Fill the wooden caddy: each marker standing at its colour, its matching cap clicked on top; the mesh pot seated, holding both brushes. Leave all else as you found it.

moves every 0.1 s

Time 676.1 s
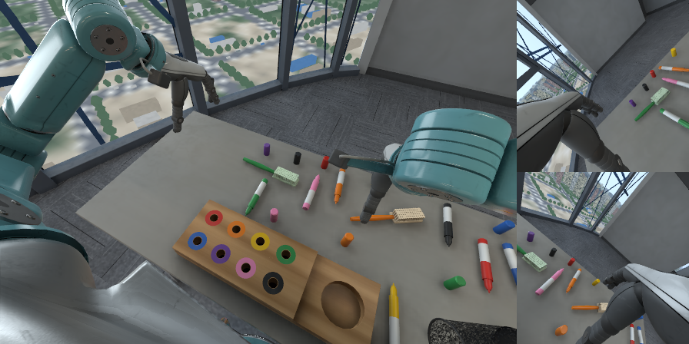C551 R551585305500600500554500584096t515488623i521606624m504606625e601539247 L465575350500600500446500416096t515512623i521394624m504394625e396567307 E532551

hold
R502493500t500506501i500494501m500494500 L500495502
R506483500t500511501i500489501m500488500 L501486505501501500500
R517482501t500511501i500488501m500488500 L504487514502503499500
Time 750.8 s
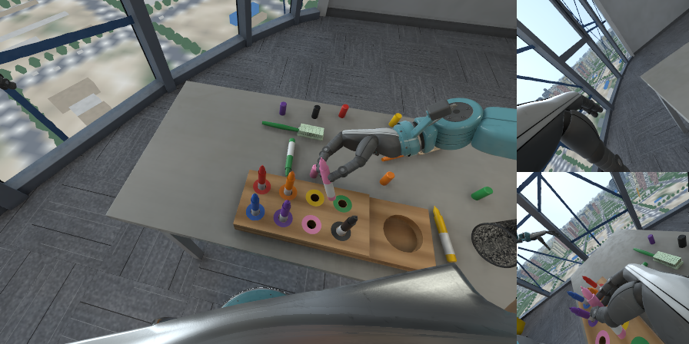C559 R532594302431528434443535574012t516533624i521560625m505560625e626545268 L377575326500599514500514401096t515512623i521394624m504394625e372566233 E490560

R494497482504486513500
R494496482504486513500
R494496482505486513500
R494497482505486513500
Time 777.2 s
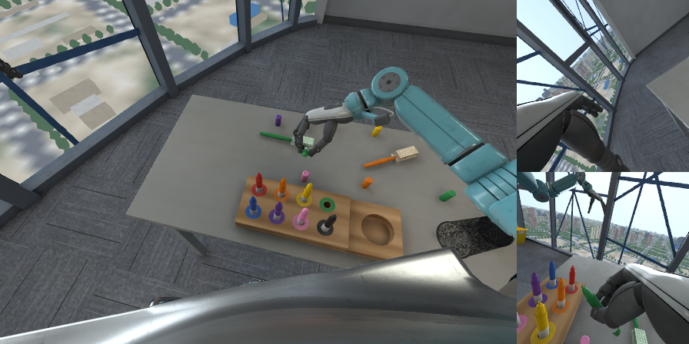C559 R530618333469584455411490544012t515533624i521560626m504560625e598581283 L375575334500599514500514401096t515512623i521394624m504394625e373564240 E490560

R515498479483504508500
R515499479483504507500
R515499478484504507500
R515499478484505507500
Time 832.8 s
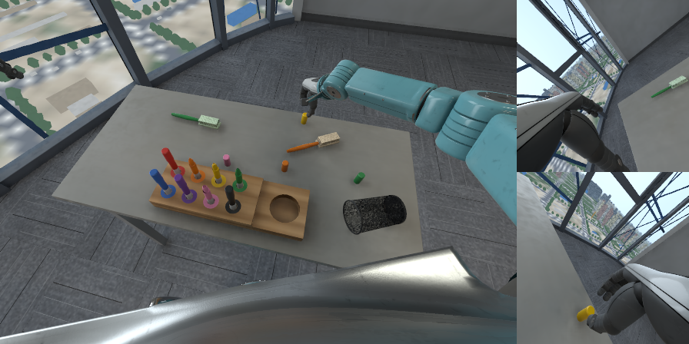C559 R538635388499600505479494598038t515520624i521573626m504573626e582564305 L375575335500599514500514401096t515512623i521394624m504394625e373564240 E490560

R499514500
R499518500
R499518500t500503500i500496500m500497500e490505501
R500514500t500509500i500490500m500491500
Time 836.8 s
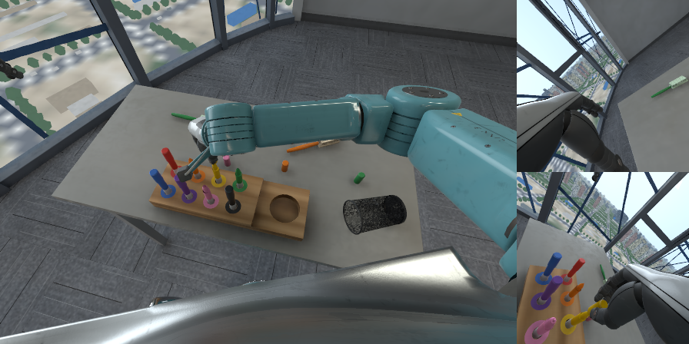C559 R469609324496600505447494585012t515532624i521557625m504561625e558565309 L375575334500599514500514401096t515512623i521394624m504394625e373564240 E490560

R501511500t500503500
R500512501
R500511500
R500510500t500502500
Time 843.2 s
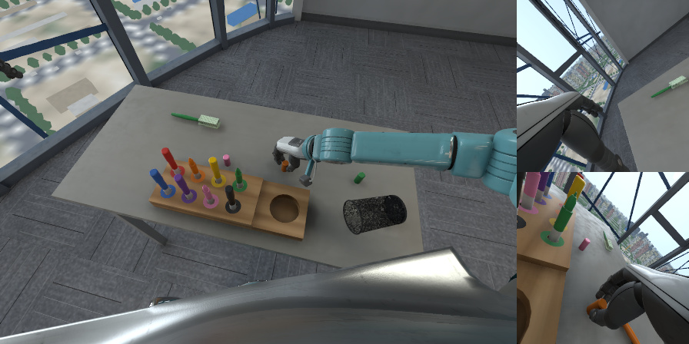C559 R518644339496600504434495575019t515530625i521564625m504564626e598570293 L375575334500599514500514401096t515512623i521394624m504394625e373564240 E490560

Rt500503499i500498499m500499499
Rt500507498i500496499m500498499
R499498500t501509497i500494498m500497499
R496488501t501506499i500495499m500498500
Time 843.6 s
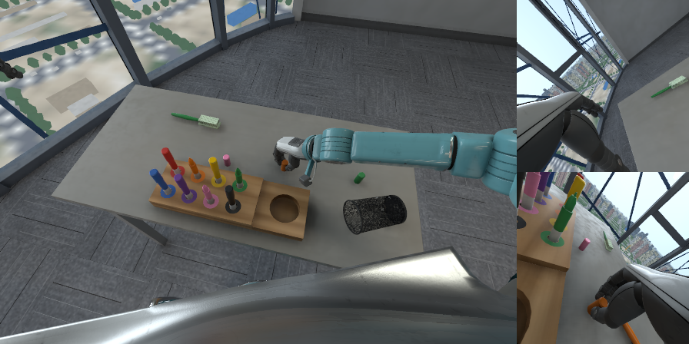C559 R518644339496600504434495575013t515534624i521561625m504562625e598570293 L375575334500599514500514401096t515512623i521394624m504394625e373564240 E490560

R490477502e498489508
R475474505i499496499m500498499e486491515
R459476507t500507498i499495499m500497499
R451479509t500506498
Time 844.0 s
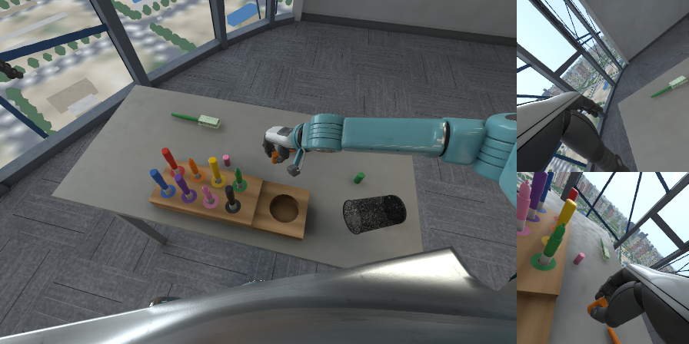C559 R508634341496600504434494575013t515533624i521561625m504561625e592567298 L375575334500599514500514401096t515512623i521394624m504394625e373564240 E490560

R448479510
R447479509t500505499i500496499
R448478506i500497499m500499500e454494518
R449476499t501504499
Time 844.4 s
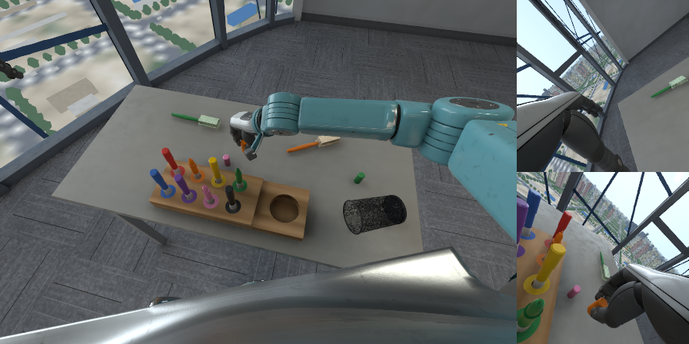C559 R485625344497600504434495575013t515533624i521561625m504561625e574567306 L375575334500599514500514401096t515512623i521394624m504394625e373564240 E490560

R451474491i500498499
R455473481t500503499
R459472475
R463473471e468491503
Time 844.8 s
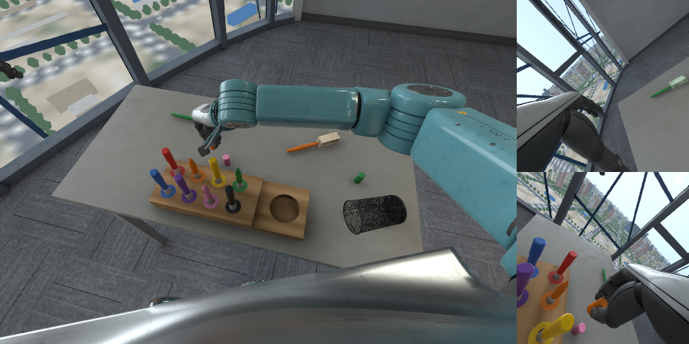C559 R466614338497600504434495575013t515533624i521561625m504561625e557564309 L375575334500599514500514401096t515512623i521394624m504394625e373564240 E490560

R467476471t500505499e470491502
R476487477i500497499m500498499e477496500
R484498485t501505499
R493502493
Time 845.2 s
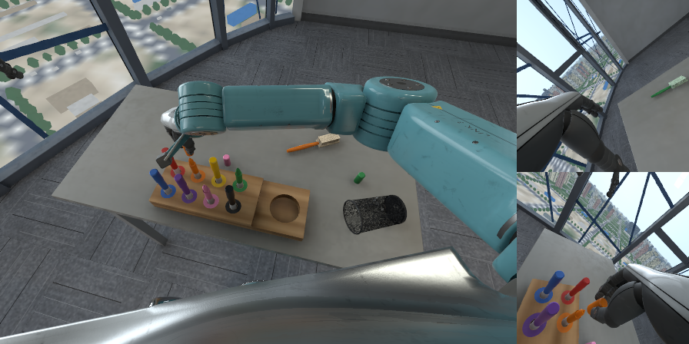C559 R455607328497600504434494575013t515533624i521561625m504561625e547562310 L375575334500599514500514401096t515512623i521394624m504394625e373564240 E490560

R498502497
hold
hold
R501503500499500499500
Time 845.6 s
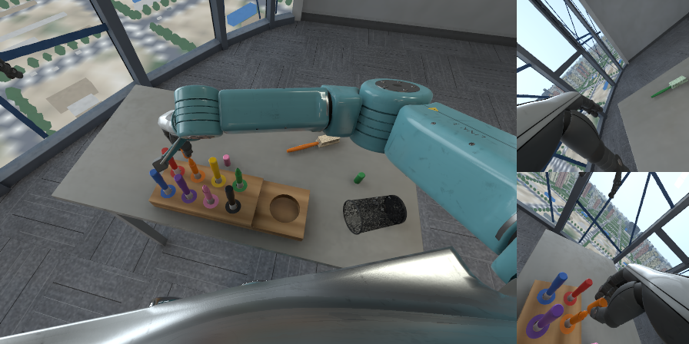C559 R454608327496600504434495575013t515533624i522561625m504561625e546563309 L375575334500599514500514401096t515512623i521394624m504394625e373564240 E490560

R501507500499500498500
R501509499
R500510499
R500511500
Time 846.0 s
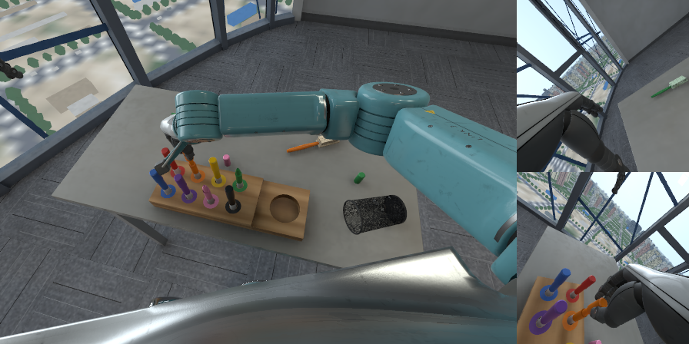C559 R455611327498600503434496575013t515533624i522561625m504561625e546564309 L375575334500599514500514401096t515512623i521394624m504394625e373564240 E490560

R500512500
R500511500
R500509500t500503499i499498499
R500506500t500501500i500499500m500499500
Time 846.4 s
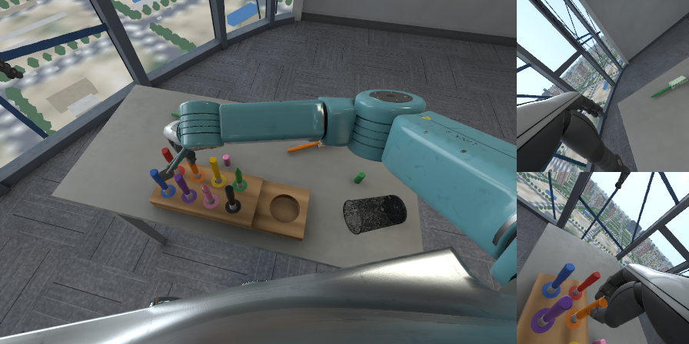C559 R455616327498600503434496575013t515533624i521561625m504561625e546566308 L375575334500599514500514401096t515512623i521394624m504394625e373564240 E490560

R500503500t500499500i500501500m500501500
Rt500499500m500502500
Rt500498500i500502500m500502500
Rt500498500i500503500m500503500
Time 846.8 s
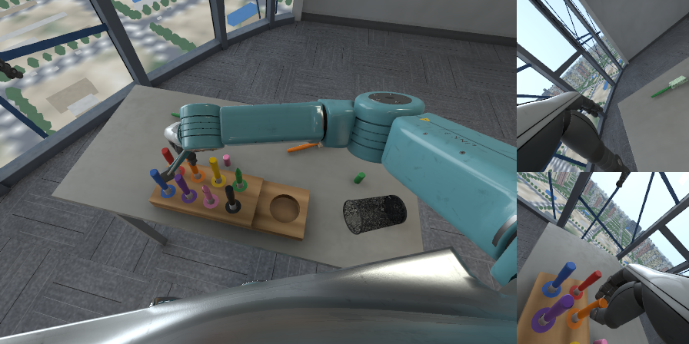C559 R455617327498600503434496575017t515531625i521562625m504563625e546567307 L375575334500599514500514401096t515512623i521394624m504394625e373564240 E490560

Rt500494500i500506500m500506500
Rt500493500i500506500m500507500
Ri500505500
hold
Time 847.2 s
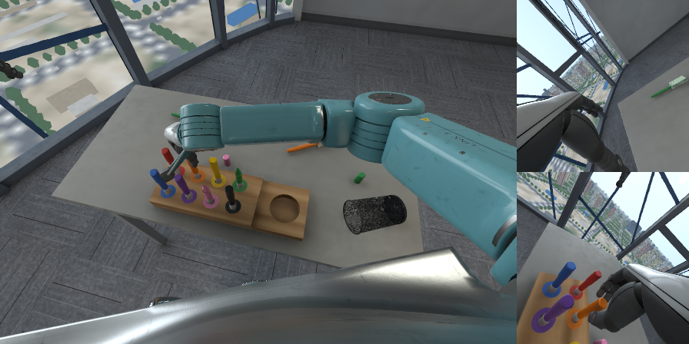C559 R455616327498600503434496575030t515524625i521569625m504570625e546567307 L375575334500599514500514401096t515512623i521394624m504394625e373564240 E490560

R500498500
R500488500
R501477500
R503478497497500498500
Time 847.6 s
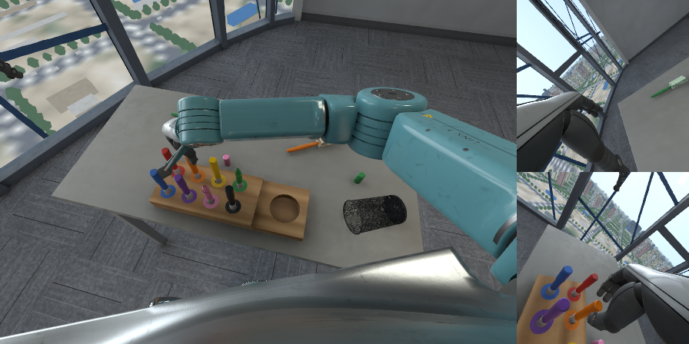C559 R455612327498600503434496575032t515524625i521570625m504570625e546565308 L375575334500599514500514401096t515512623i521394624m504394625e373564240 E490560

R505487494495500496500
R506496492493500495500e498491503
R506502493494500495500
R504506496496500496500
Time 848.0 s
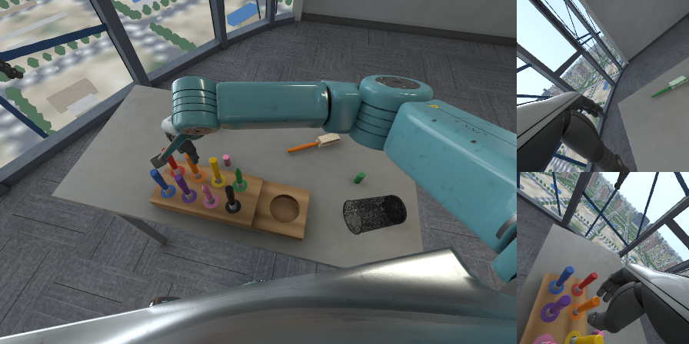C559 R458609324504600495434507575032t515524625i521570625m504570625e546561310 L375575334500599514500514401096t515512623i521394624m504394625e373564240 E490560

R502508498
R501510499
R501511499
R502514499
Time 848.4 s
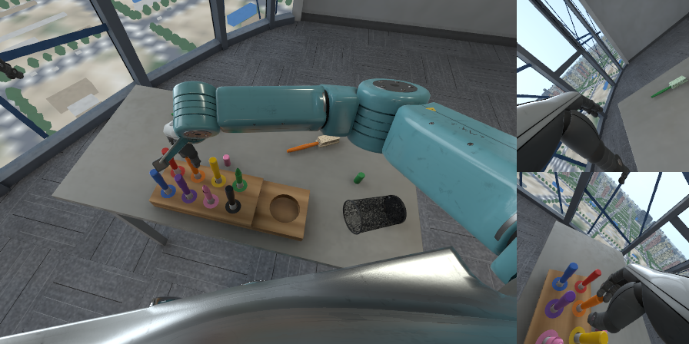C559 R458611323505600494434508574030t515524625i521568624m504569624e545563309 L375575335500599514500514401096t515512623i521394624m504394625e373564240 E490560

R503517499i500503501
R503517499m501503502
R504514500i500506503m501505503
R503503501i499508503m501506503
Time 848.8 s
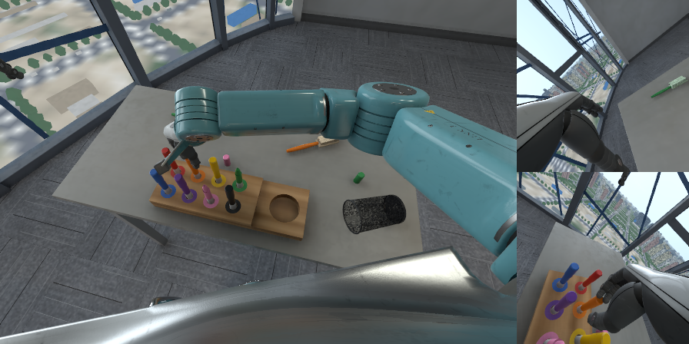C559 R457612324504600495433506574027t515523625i521565624m504566623e545564309 L375575335500599514500514401096t515512623i521394624m504394625e372564241 E490560

R502492502m500507503
R501492501i500508502m500505502
R500494500i500502500m500501500
Ri500498499m500498499
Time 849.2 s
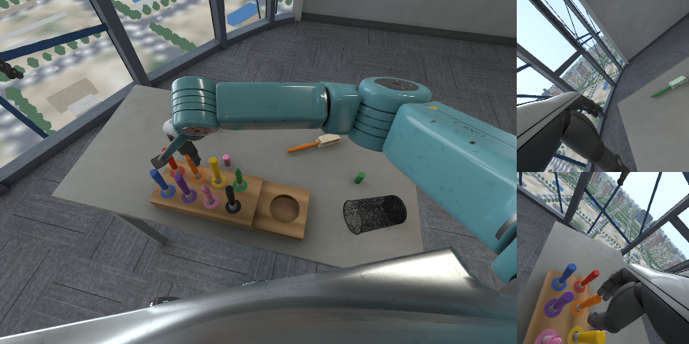C559 R458609323506600494434509574035t515523625i521574627m505573627e545562309 L375575334500599514500514401096t515512623i521394624m504394625e373564240 E490560

Ri500496499
hold
hold
hold
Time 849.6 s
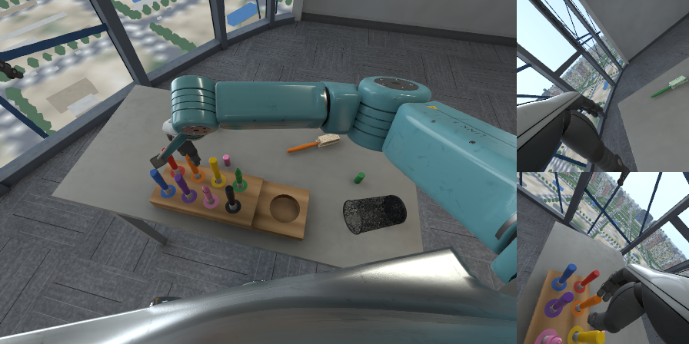C559 R458609323506600494434509574033t515523625i521570626m505571625e545562309 L375575334500599514500514401096t515512623i521394624m504394625e373564240 E490560

hold
R500498501
R504490501t500498500i500503500m499502500
R512484501500500501500
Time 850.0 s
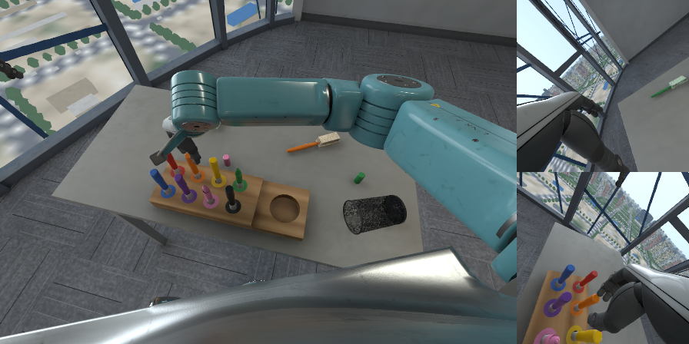C559 R459606323506600494434509574035t515522625i521572626m504572626e546561310 L375575334500599514500514401096t515512623i521394624m504394625e373564240 E490560

R528491501501500501500t500498500e529495505
R542502502501500501500e543500503
R550510502501500501500e551505498
R552513502501500501500e554506493
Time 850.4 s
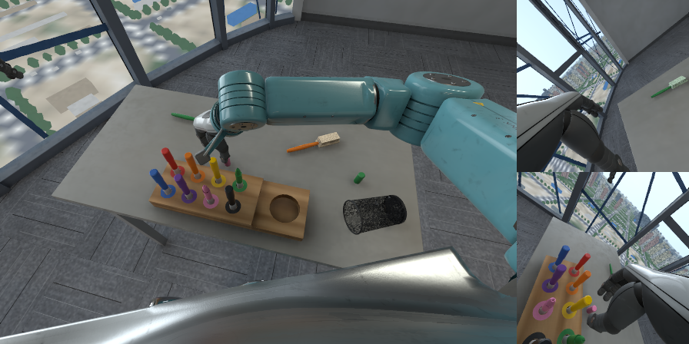C559 R477607324504600496434506575037t515521625i521573626m504573626e562561311 L375575334500599514500514401096t515512623i521394624m504394625e373564240 E490560

R552514502501500501500e554504489
R552514502501500501500e553502486
R552514503501500501500e552500482
R552513503501500501500e551497478
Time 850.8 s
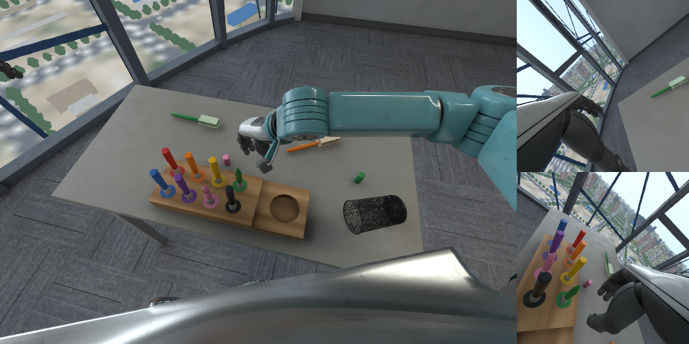C559 R499613325502600497434503575037t515521625i521573626m504573626e585562304 L375575334500599514500514401096t515512623i521394624m504394625e373564240 E490560

R552513502e549494475
R552513502501500501500e546491472
R552513503e544489470
R552513503501500501500e540487469
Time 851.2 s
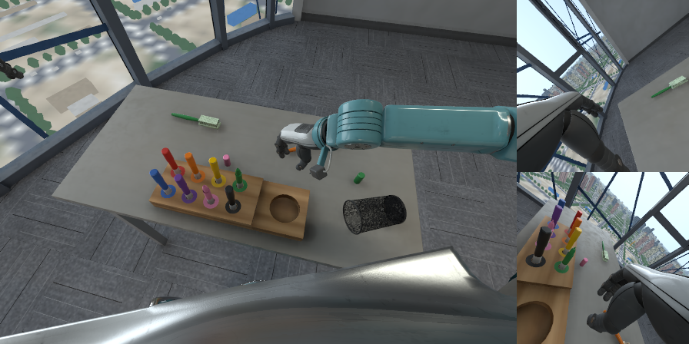C559 R521619326500600499433501575037t515521625i521573626m504573626e606558293 L375575334500599514500514401096t515512623i521394624m504394625e373564240 E490560

R552513502501500501500e536485468
R552513502502500501500e532483468
R552514502
R552514503501500501500
